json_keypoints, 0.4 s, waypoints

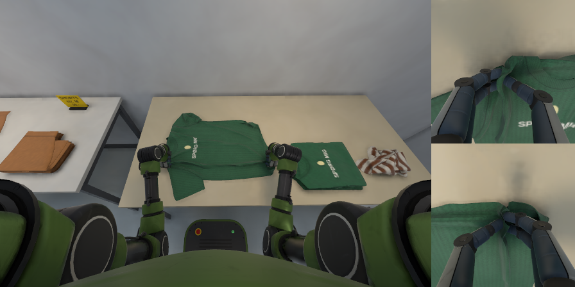R 481 -303 817, 0 0 -100, -99 -14 0, 0, tips 0 -7 142, 12 9 145, -12 10 144. L 474 271 816, 0 0 -100, 99 -14 0, 0, tips 0 8 142, 12 -9 145, -12 -9 144. Base. Head 0 57. Camera 100 0 1606, 54 0 -84, 0 -100 0
{"right": {"points": [480.8, -303.0, 936.6, 491.3, -301.7, 816.7, 471.5, -304.4, 816.6], "thumb": [0.0, -7.4, 141.9], "index": [11.5, 8.8, 144.5], "middle": [-11.5, 9.7, 144.4]}, "left": {"points": [473.8, 270.4, 936.1, 484.3, 269.2, 816.1, 464.5, 272.1, 816.0], "thumb": [0.0, 7.7, 141.9], "index": [11.5, -9.0, 144.6], "middle": [-11.5, -8.8, 144.3]}, "base": [0.0, 0.0, 0.000], "head": [0.001, 1.002]}

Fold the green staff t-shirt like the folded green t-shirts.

{"right": {"points": [483.7, -304.0, 947.6, 495.9, -302.7, 827.8, 476.1, -305.5, 827.4], "thumb": [0.0, 13.5, 129.6], "index": [11.5, -8.7, 135.9], "middle": [-11.5, -9.5, 135.6]}, "left": {"points": [477.7, 273.0, 947.6, 489.5, 271.7, 827.7, 469.7, 274.7, 827.4], "thumb": [0.0, -14.4, 128.9], "index": [11.5, 9.8, 135.7], "middle": [-11.5, 10.0, 135.3]}, "head": [-0.001, 1.003]}
